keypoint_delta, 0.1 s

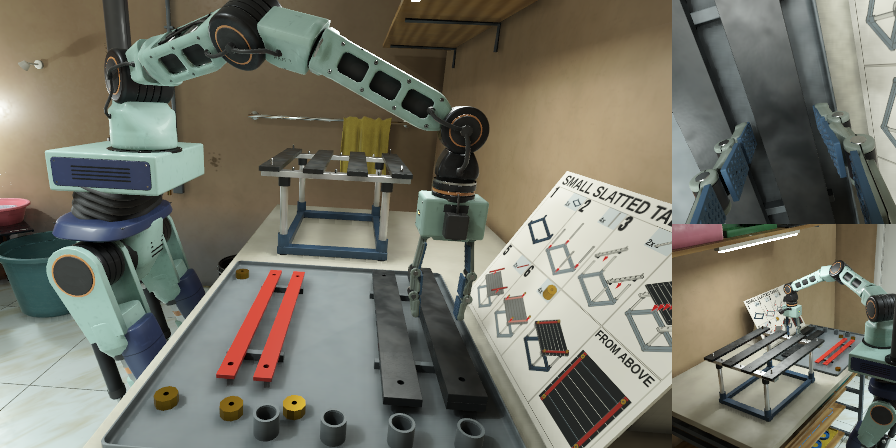R 182 308 612, -1 100 0, 100 1 -5, 58. Base. Camera 362, 1 28 96, 100 -5 0

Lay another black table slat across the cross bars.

R500500500523500499477500501 B500500500
